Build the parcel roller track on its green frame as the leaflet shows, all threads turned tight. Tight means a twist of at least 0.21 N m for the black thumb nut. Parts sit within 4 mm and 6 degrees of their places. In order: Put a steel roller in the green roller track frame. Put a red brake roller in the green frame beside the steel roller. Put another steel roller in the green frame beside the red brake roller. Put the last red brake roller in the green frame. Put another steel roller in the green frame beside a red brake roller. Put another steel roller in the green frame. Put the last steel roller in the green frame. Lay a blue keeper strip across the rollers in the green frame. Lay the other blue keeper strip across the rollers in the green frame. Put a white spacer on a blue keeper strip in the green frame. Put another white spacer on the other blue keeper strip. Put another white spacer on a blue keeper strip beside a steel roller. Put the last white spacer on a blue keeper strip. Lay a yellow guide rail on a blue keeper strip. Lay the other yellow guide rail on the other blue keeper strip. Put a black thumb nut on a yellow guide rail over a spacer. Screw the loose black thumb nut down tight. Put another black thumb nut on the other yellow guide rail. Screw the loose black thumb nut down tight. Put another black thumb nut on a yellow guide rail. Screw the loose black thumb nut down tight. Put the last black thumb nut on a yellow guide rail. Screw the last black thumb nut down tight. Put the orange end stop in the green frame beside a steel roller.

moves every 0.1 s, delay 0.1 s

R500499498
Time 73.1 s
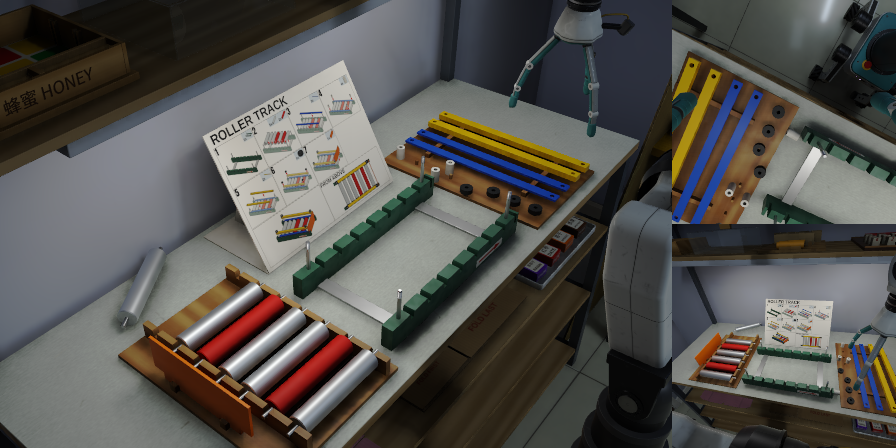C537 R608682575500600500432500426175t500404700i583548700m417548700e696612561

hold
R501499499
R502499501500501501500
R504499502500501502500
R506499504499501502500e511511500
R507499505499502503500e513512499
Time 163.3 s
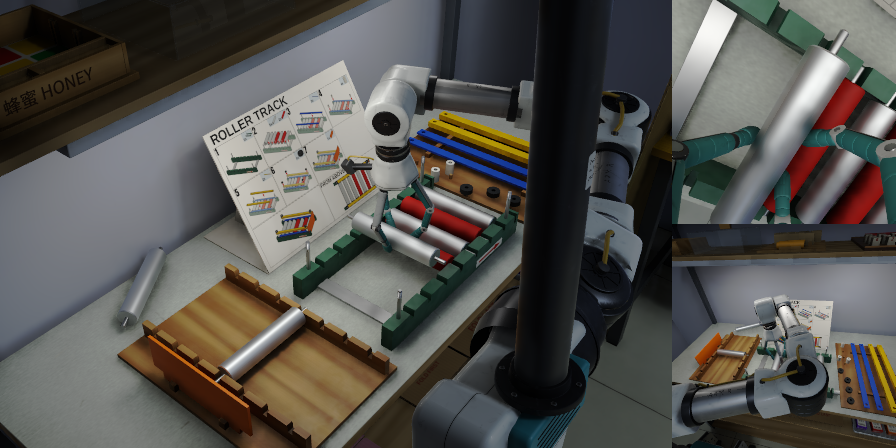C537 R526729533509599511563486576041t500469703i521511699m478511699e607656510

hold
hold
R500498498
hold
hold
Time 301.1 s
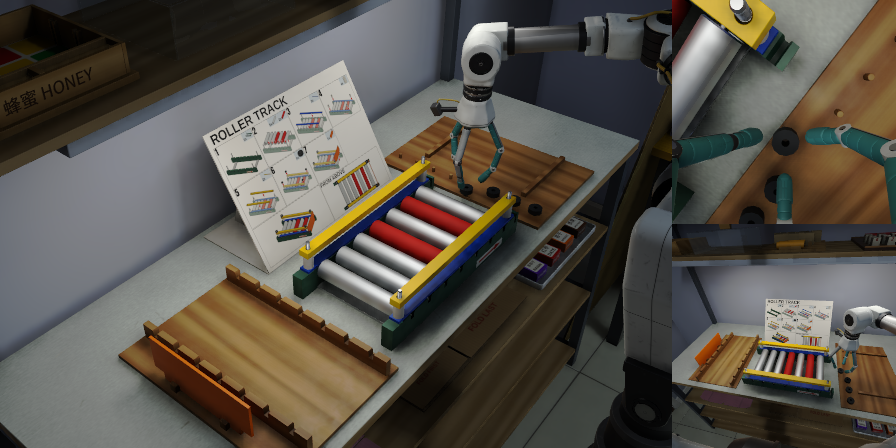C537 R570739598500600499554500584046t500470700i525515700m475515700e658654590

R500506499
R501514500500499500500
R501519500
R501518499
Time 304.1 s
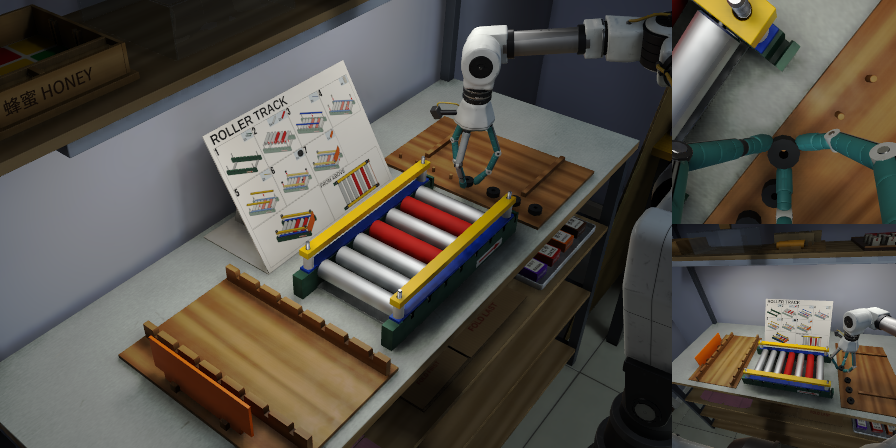C537 R570738599500600500553500585024t500482699i516510699m484509699e658654590

R475444494500459500500e477479498
R467457492500447500500e469484498
R464470492500442500500
R463479492500439500500
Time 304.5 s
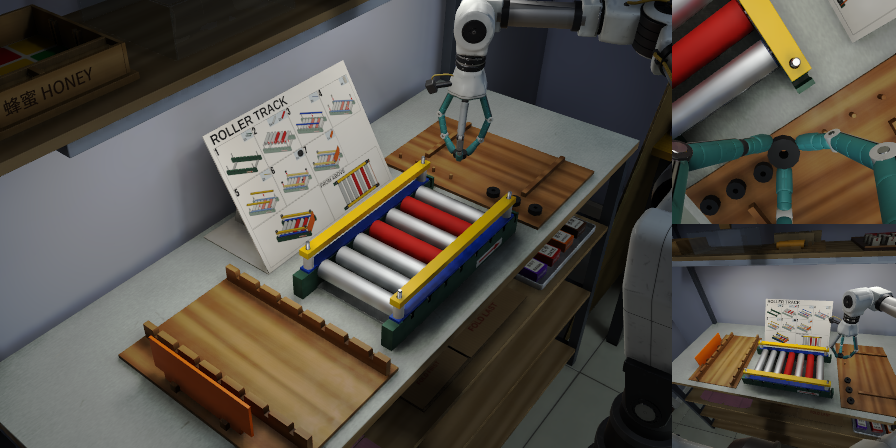C537 R563720597499600500516500599024t500482699i516510699m484509699e652647589

R465483492500442500500
R468486493501448500500
R473490494501456500500
R478496495501463500500
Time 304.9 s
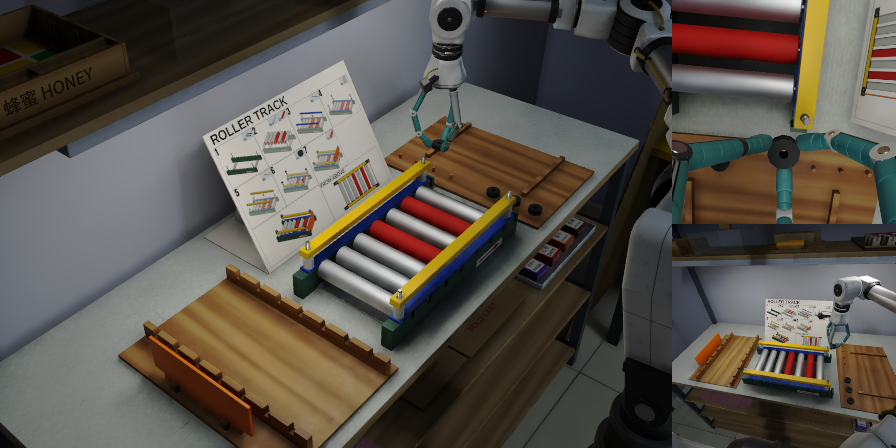C537 R551714595500600499451501587024t500482699i516510699m484509699e640645588

R484504496500473500500
R491511497500483500500
R496512498
R499508498
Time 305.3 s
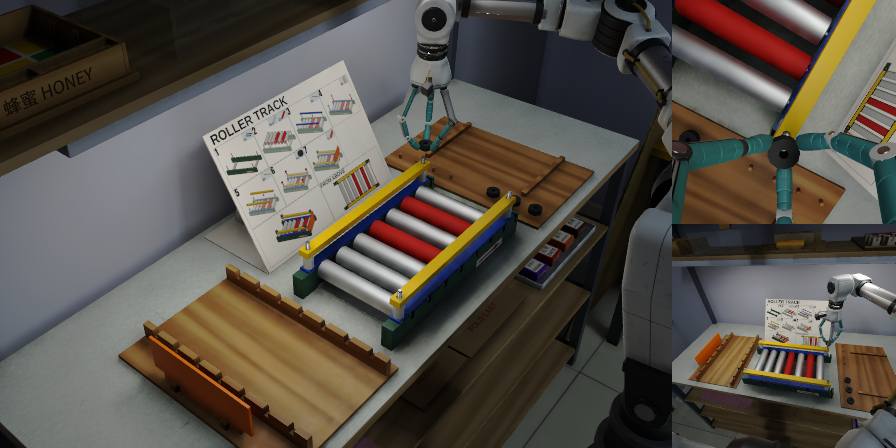C537 R544715595500600500423500564024t500482699i516510699m484509699e633646588

hold
hold
hold
hold
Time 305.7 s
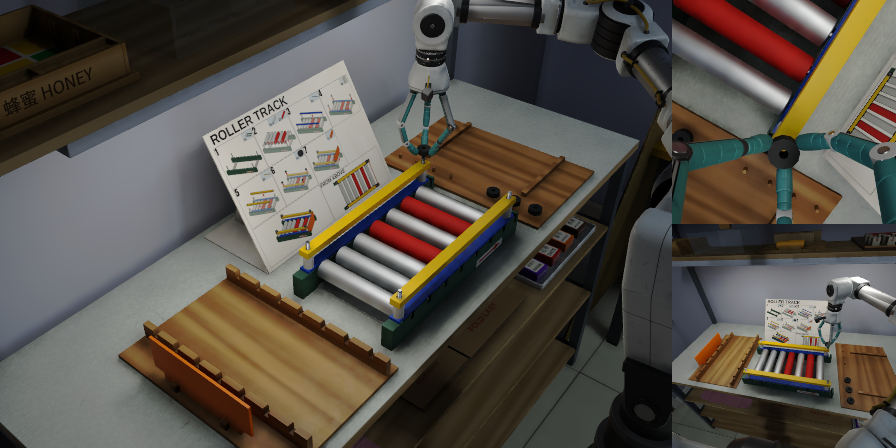C537 R544717594500600500422500562024t500482699i516510699m484509699e633647588

hold
R500499498500498500500
R500501498500486500500e499500500
R500503498501472500500
R500505499501470500500
R500505499501480500500
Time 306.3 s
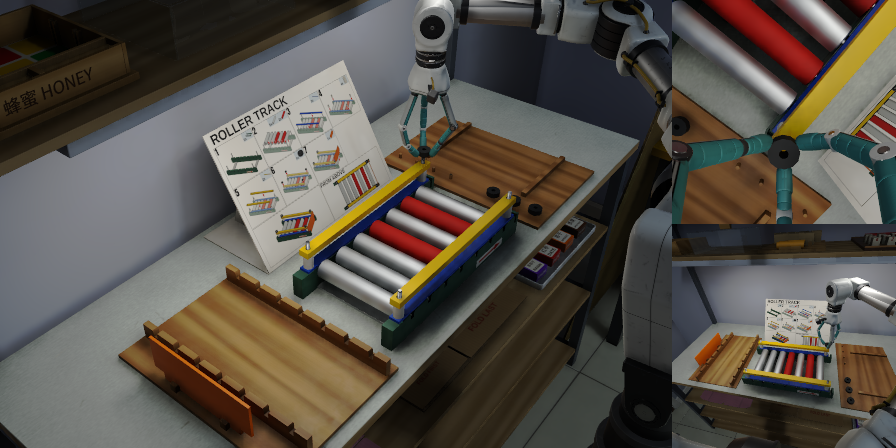C537 R544718594500600500412500547024t500482699i516510699m484509699e633647588

R500506499
R500506498
R500506498
R500506498500500500500i489492495m511491495
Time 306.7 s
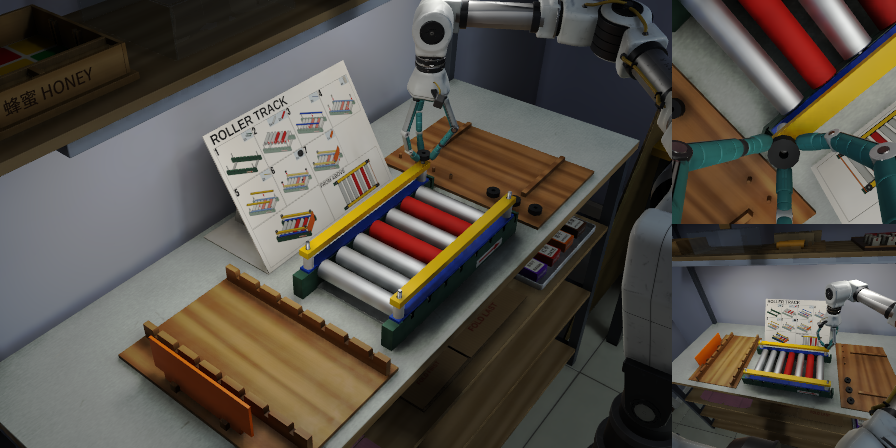C537 R544720594500600501407500536024t500482699i516510699m484509699e633648588

R500505499
R500498498
hold
R500498499
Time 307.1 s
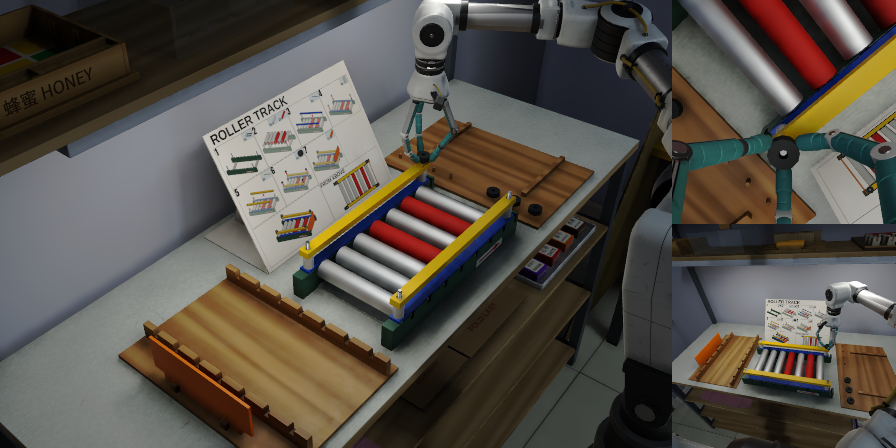C537 R544721594500600501407500536024t500482699i516509698m484509698e633649588

hold
hold
hold
R501499498500523500500
R501499498500546500500
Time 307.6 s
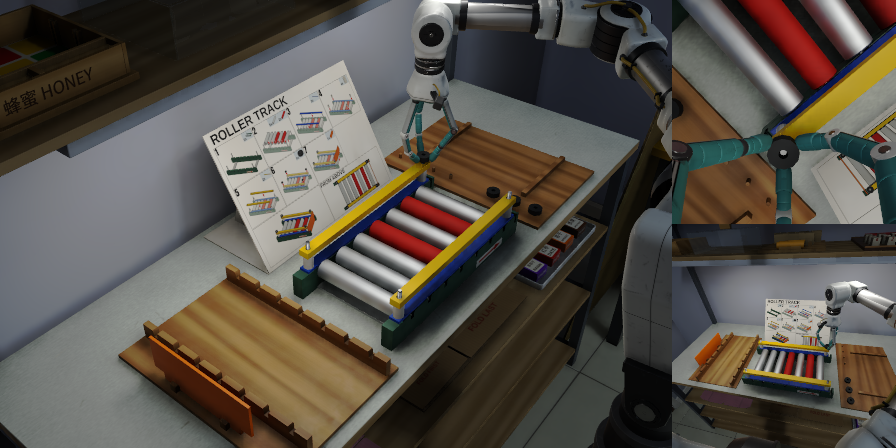C537 R544721594500600500407500537024t500482699i516509698m484509698e633649588

R501499498500565500500
R500499498500571501500e499498500
R500499498500572501500
R500499498501572501500
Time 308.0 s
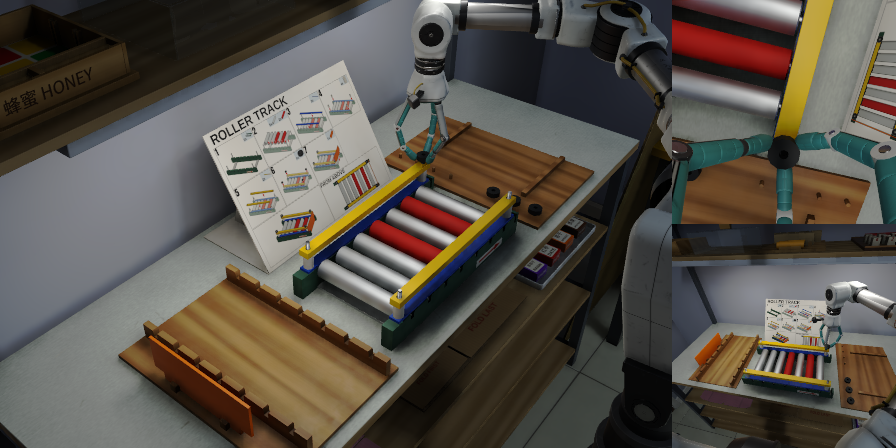C537 R544721595500600500453500588024t500482699i516509698m485510698e633649588

R500499498500572500500
R500499498500573500500e500496499
R500499498500573500500
R500499498501573501500
